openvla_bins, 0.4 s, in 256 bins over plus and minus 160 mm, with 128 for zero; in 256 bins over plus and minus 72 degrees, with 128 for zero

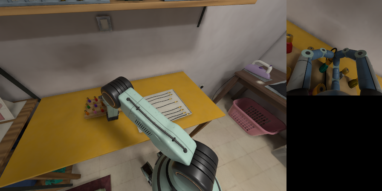R -311 -26 838, -37 -67 65, 93 -31 21, 4, tips 0 -10 132, 8 7 132, -3 8 131. Base. Head -34 49. Camera 713, 0 -66 -75

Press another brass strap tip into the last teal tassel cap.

127 127 127 128 128 128 0 128 124 131 132 130 132 124 131 132 128 128 128 128 128
